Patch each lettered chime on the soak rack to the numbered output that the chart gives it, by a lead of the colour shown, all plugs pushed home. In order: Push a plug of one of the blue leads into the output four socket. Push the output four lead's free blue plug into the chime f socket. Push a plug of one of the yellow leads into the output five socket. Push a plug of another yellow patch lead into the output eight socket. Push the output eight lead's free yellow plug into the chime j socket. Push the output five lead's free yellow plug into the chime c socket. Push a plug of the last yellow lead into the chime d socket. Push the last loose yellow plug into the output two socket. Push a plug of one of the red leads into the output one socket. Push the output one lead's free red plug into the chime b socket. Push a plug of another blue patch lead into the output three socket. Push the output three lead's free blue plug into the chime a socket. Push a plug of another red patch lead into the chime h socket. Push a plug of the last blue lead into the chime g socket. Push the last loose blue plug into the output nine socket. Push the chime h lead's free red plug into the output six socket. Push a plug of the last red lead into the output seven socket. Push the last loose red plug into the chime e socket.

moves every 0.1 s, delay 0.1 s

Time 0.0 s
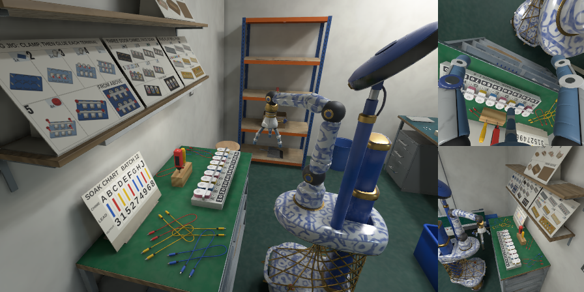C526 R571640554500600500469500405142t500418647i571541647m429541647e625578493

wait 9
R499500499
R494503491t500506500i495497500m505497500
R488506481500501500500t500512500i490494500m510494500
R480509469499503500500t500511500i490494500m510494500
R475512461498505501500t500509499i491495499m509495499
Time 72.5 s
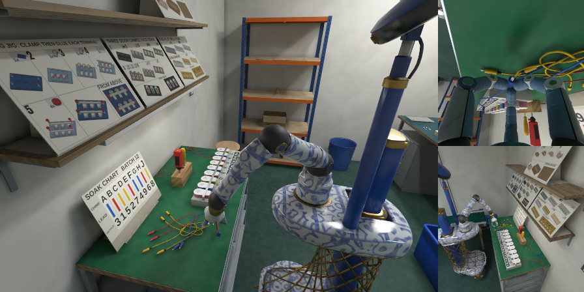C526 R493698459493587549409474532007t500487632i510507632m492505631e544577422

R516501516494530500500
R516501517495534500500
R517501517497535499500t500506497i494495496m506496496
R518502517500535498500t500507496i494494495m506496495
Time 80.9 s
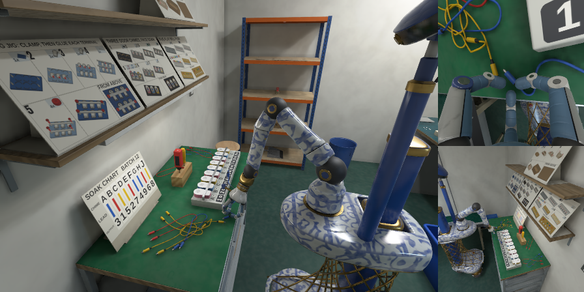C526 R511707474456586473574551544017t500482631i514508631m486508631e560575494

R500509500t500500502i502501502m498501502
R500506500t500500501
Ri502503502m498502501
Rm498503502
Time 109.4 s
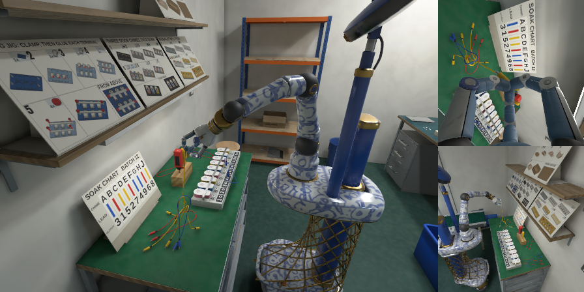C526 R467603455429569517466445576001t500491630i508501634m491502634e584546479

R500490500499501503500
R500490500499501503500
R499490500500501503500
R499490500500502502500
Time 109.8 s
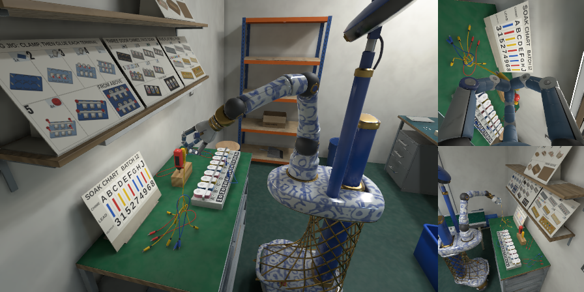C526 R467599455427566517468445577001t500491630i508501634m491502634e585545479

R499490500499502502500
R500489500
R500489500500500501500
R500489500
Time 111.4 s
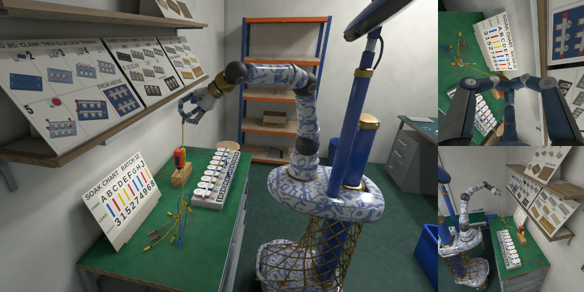C526 R466569455426564518471445578001t500491630i508501634m491502634e584545481

hold
hold
hold
hold
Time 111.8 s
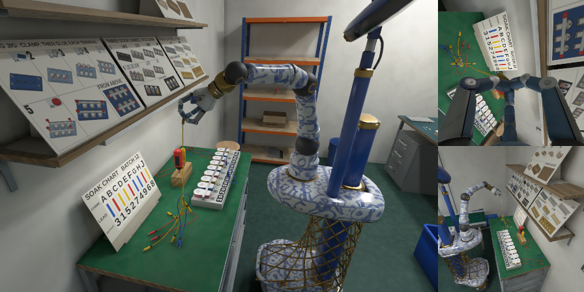C526 R466569455426564518471444578001t500491630i508501634m491502634e584545481

hold
hold
R502492499
R503485497
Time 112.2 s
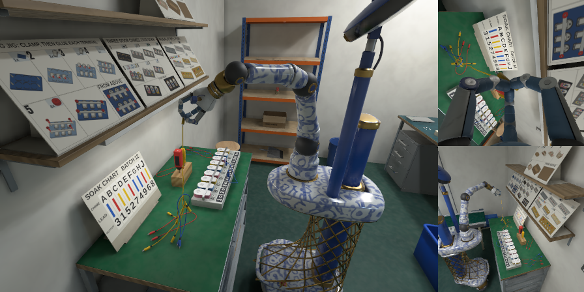C526 R467568455426564518471444578001t500491630i508501634m491501634e584545481

R504481496
R503482496
R503482497
R503482497
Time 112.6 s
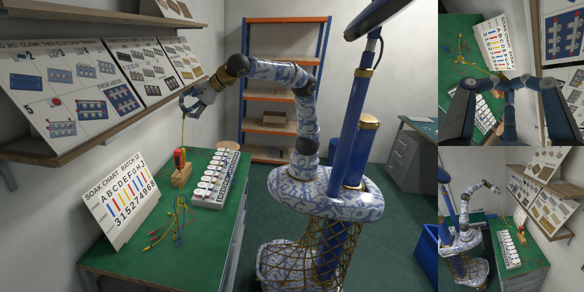C526 R468562453426564518471445578001t500491630i508501634m491501634e582546479

R504481496
R503481496
R503482496
R503482497
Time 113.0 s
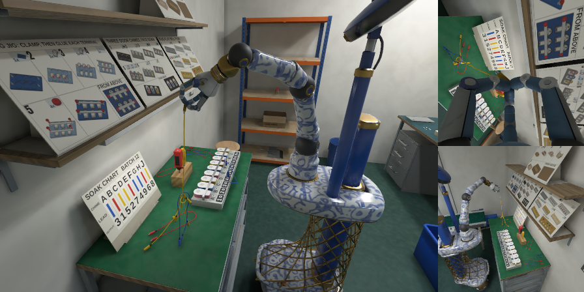C526 R469554452426564518471445578001t500491630i508501634m491501634e579548477

R504482496
R503482496
R503481497
R503481497
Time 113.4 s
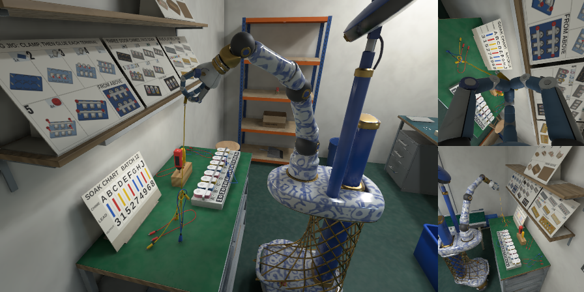C526 R471547450426564518471445578001t500491630i508501634m491501634e574551474

R502481497t500503499
R502487497e457533488
Re468526493
hold
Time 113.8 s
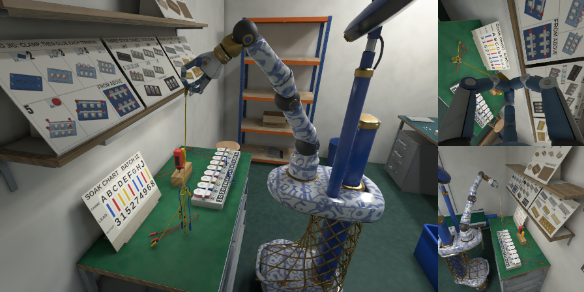C526 R472540449426564518471445578001t500491630i508501634m491502634e560561470

hold
hold
hold
hold
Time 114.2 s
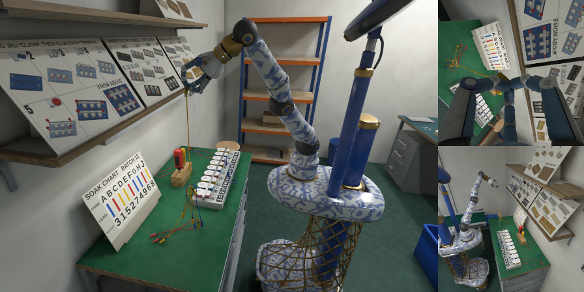C526 R472540449426564518471445578001t500491630i508502634m491502634e560562470

hold
hold
hold
hold
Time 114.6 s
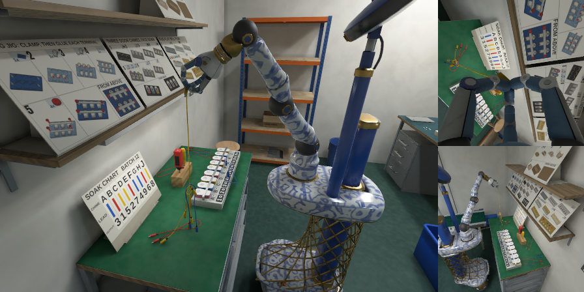C526 R472540449426564518471444578001t500491630i508502634m491502634e560562470

hold
hold
hold
hold
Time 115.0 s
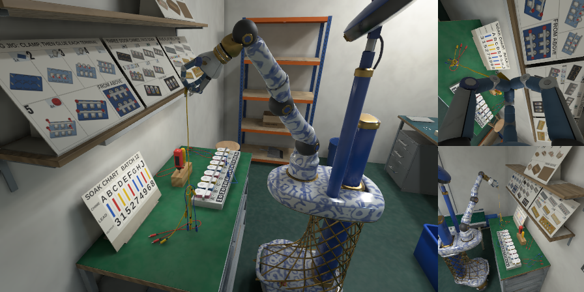C526 R472540449426564518471444578001t500491630i508502634m491502634e560562470

hold
hold
hold
hold
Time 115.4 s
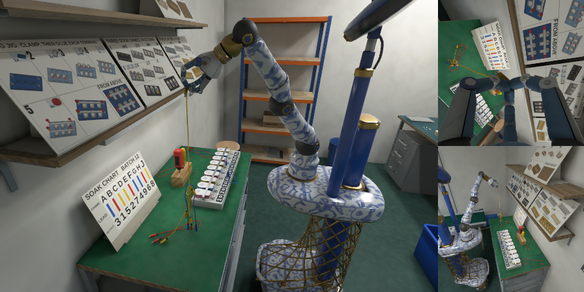C526 R472540449426564518471444578001t500491630i508502634m491502634e560562470

hold
hold
hold
hold
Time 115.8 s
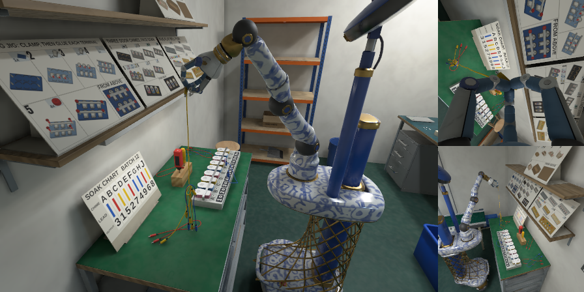C526 R472540449426564518471444578001t500491630i508502634m491502634e560562470

hold
hold
hold
R501499501
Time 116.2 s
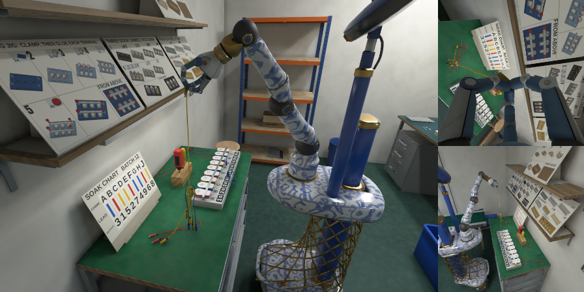C526 R472540449426564518471444578001t500491630i508502634m491502634e560562470

R501499503 B500502500
R501499504 B500504500
R500500503 B500504500
hold
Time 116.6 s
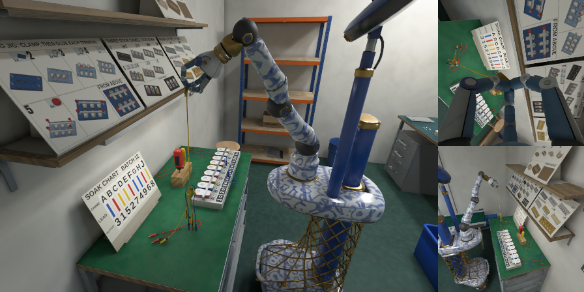C526 R472540449426564518471444578001t500491630i508502634m491502634e557564469

R502500502
hold
hold
hold
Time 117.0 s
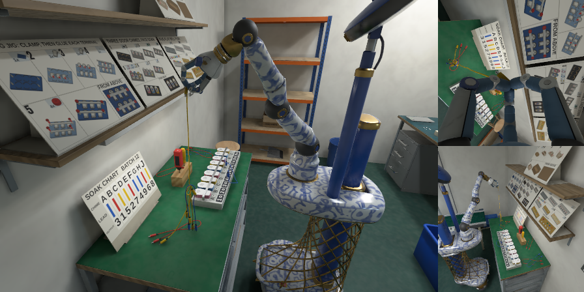C526 R472540449426564518471444578001t500491630i508502634m491502634e556565469

hold
hold
hold
hold
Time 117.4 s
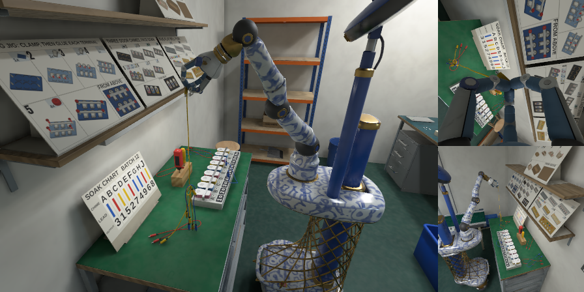C526 R472540449426564518471444578001t500491630i508502634m491502634e556565469

R503499499
hold
R502499499
hold
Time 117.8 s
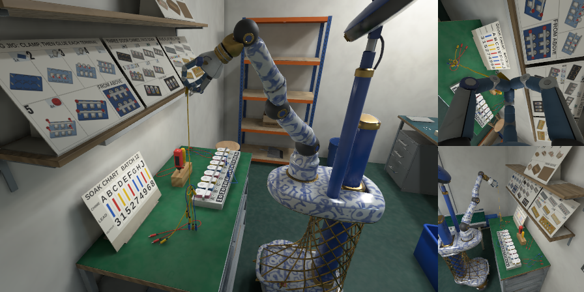C526 R473540448426564518471444578001t500491630i508502634m491502634e556565469

R501499501
hold
hold
hold
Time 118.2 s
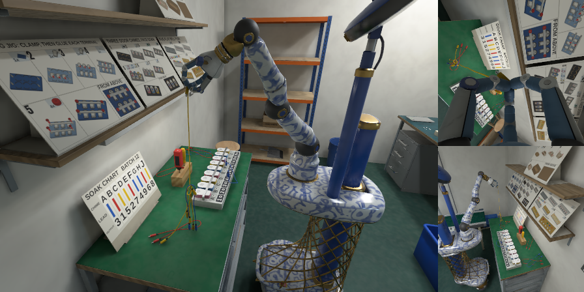C526 R473540449426564518471445578001t500491630i508502634m491502634e556565469

hold
hold
hold
R501498499
R504496498500501500500
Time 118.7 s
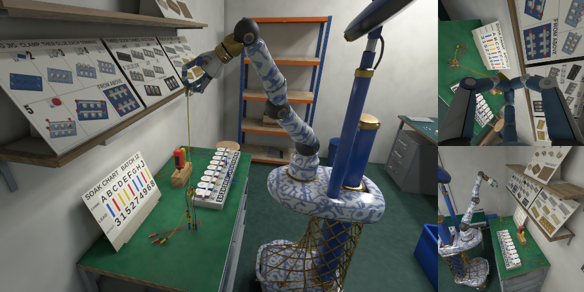C526 R473540449426564518471445578001t500491630i508502634m491502634e557564469

R509494497e522483500
R513493496499501500500e529479501
R515494496e535475504
R517496496e537474508
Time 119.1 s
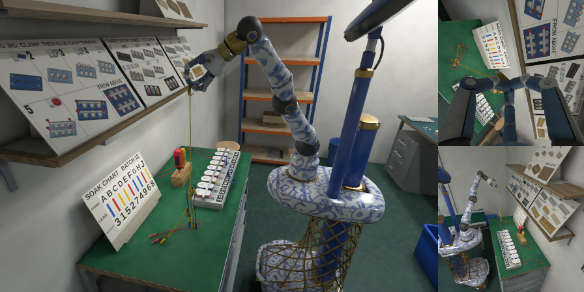C526 R476538447426565519472445579001t500491630i508502634m491502634e568556469

R517499497501499500500e534478510
R514502497e527484510
R509503498501499500500e518490508
Re508496505
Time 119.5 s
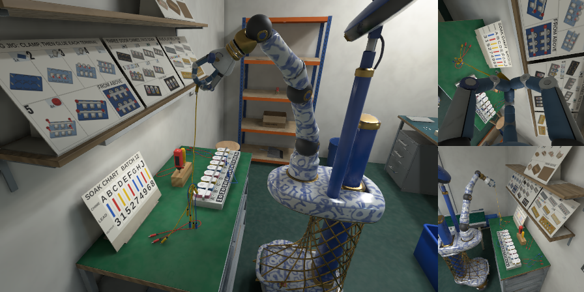C526 R482538446426564519472445578001t500491630i508502634m491502634e579548473

R502500500
hold
hold
hold
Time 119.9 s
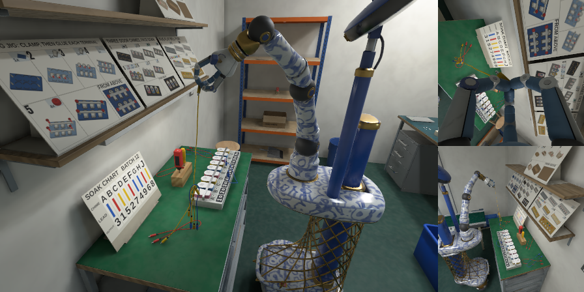C526 R483538446426564519471444578001t500491630i508502634m491502634e580548474

hold
hold
hold
hold
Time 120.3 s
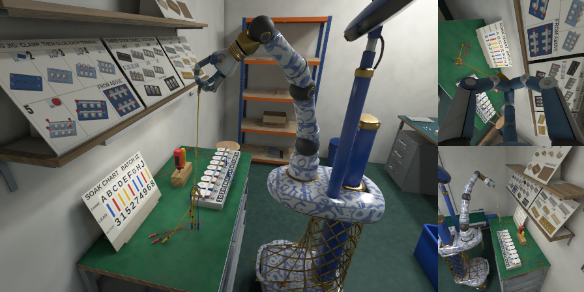C526 R483538446426564519471444578001t500491630i508502634m491502634e580548474

hold
R500499501
R500499502 B500501500
R501500503 B500502500
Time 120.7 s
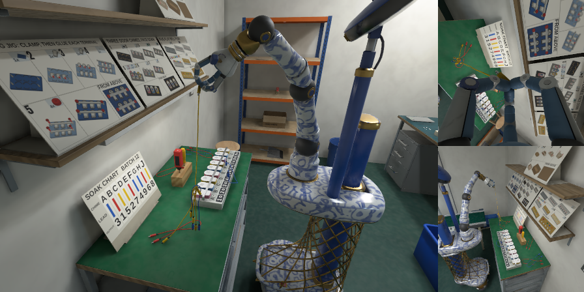C526 R483538446426564519471444578001t500491630i508502634m491502634e580548474

R501500503 B500504500
R502499505 B500505500
R501499506 B500506500
R502499507 B500507500
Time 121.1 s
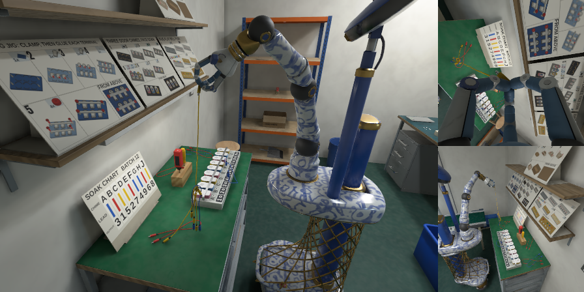C526 R483538446426564519471444578001t500491630i508502634m491502634e581547474

R502500508 B500508500
R503500508 B500509500
R503499510 B500510500
R503499511 B500511500
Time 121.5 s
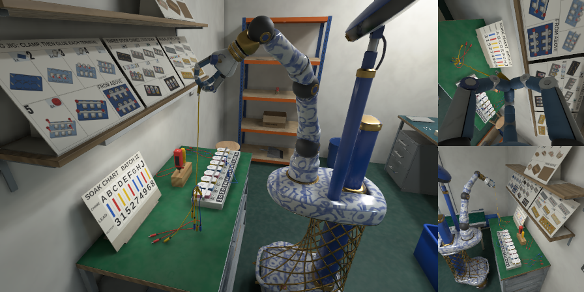C526 R483538446426564519471444578001t500491630i508502634m491502634e583545474

R503500512 B500512500
R503500513 B500513500
R503499513 B500514500
R504499514 B500514500
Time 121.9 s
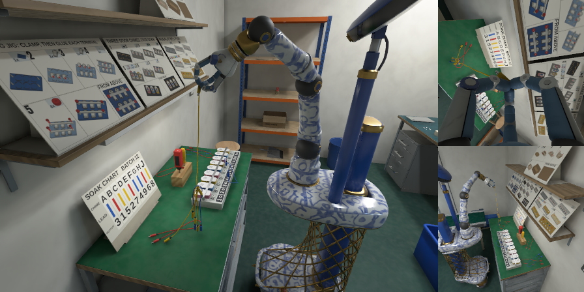C526 R483538446426564519471444578001t500491630i508502634m491502634e586542473

R504500515 B500515500
R504499516 B500516500
R504499516 B500517500
R504500515 B500517500
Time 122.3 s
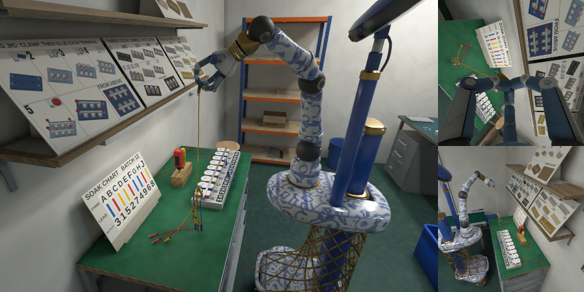C526 R483538446426564519471444578001t500491630i508502634m491502634e588540472

R504500517 B500517500
R504500517 B499517499
R504499517 B499517499
R505499518 B500518500
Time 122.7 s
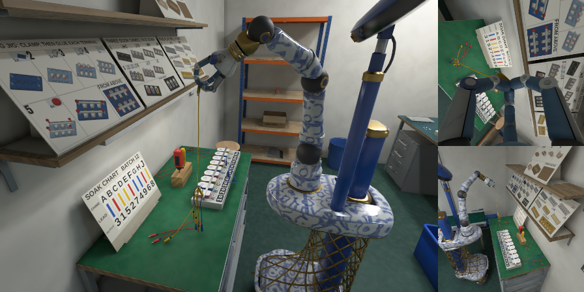C526 R483538446426564519472444578001t500491630i508502634m491502634e590539470

R505499518 B500519500
R504500517 B500518500
R505499518 B500518500
R504499518 B500517500
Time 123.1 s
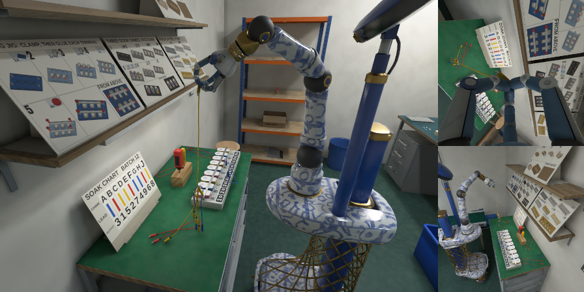C526 R483538446426564519472444578001t500491630i508502634m491502634e592538468

R503500517 B500518500
R504500515 B500517500
R505499516 B500517500
R504499516 B500516500
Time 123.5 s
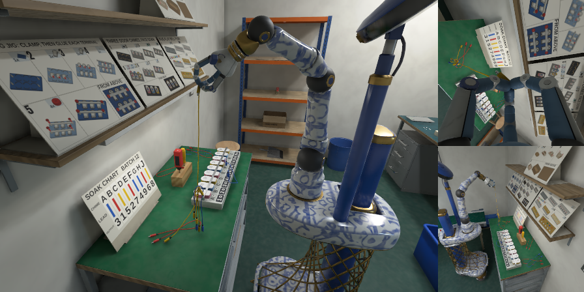C526 R483538446426564519471444578001t500491630i508502634m491502634e593538466

R504500516 B500516500
R503500514 B500515500
R504499514 B500515500
R504499513 B500514500
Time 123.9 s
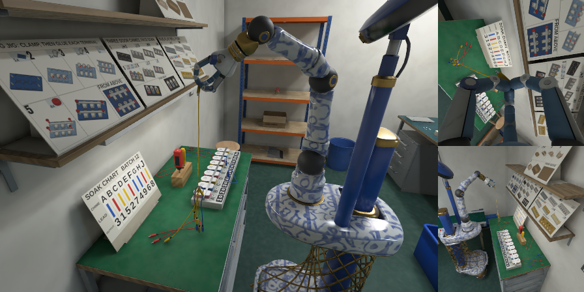C526 R483538446426564519472444578001t500491630i508502634m491502634e594538463

R503500513 B500513500
R503500512 B500512500
R503499511 B500511500
R502499510 B500510500
